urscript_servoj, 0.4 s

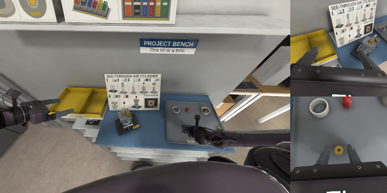R joints 61 85 -125 122 11 -45 -80, 357 -364 29, 56 -16 -81, -29 -96 0, 46. L joints 88 105 -92 121 -34 20 -107, 477 331 309, 61 -54 -57, -67 -75 0, 110. Torso joints 847. Base. Camera 129 -14 704, 64 -12 -76, -19 -98 0
servoj([1.0719, 1.4913, -2.1879, 2.1281, 0.1997, -0.7859, -1.4028]) # right
rq_move(149) # right
servoj([1.5275, 1.8310, -1.6092, 2.1091, -0.5952, 0.3442, -1.8703]) # left
rq_move(0) # left
set_torso([0.847])
set_base([0.000, 0.000, 0.0000])

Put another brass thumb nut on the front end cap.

servoj([1.0721, 1.4901, -2.1870, 2.1270, 0.1962, -0.7867, -1.4003]) # right
rq_move(255) # right
